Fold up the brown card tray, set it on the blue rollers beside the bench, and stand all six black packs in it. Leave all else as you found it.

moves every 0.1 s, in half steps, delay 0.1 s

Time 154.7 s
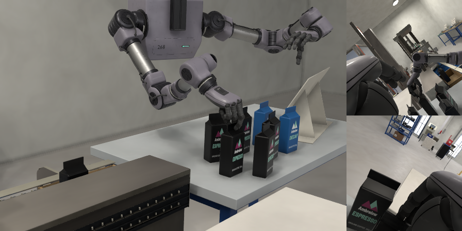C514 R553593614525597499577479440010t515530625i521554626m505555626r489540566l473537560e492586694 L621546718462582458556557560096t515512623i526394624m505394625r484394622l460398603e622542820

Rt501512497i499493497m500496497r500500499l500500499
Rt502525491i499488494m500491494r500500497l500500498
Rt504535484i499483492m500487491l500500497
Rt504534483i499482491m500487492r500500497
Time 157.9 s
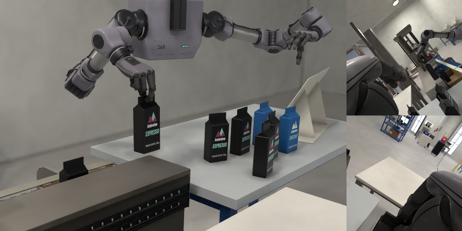C514 R481568596524597499577480439000t515537623i521549625m505549623r488543556l472540550e417572668 L621546718462582458556557560096t515512623i526394624m505394625r484394622l460398603e622542820

R386494470
R386496472
R386494470
R386492470
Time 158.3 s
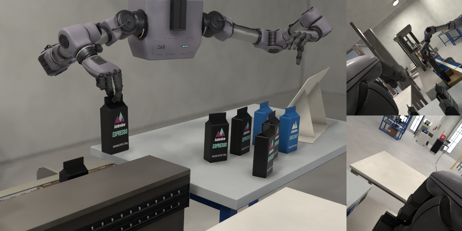C514 R457568590524597499576481438000t515537623i521549625m505549623r488543556l472540550e393553673 L621546718462582458556557560096t515512623i526394624m505394625r484394622l460398603e622542820

R388492470500502500500
R384494472
R386494472500502502500
R392494472
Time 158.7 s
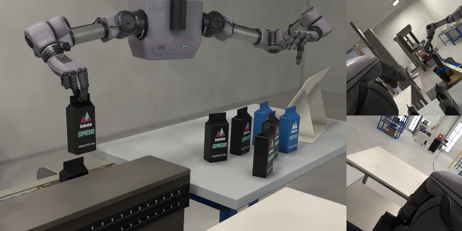C514 R436567584524597499576481438000t515537623i521549625m505549623r488543556l472540550e384538676 L621546718462582458556557560096t515512623i526394624m505394625r484394622l460398603e622542820

R436496483
R476500494
hold
Rt506532484i498479489m500487492
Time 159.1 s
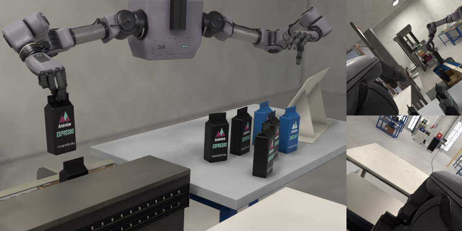C514 R421566581523597499575481437000t515537623i521549625m505549623r488543556l472540550e386538674 L621546718462582458556557560096t515512623i526394624m505394625r484394622l460398603e622542820

R502502500
R504530502502500502500
R506562504
R506590504
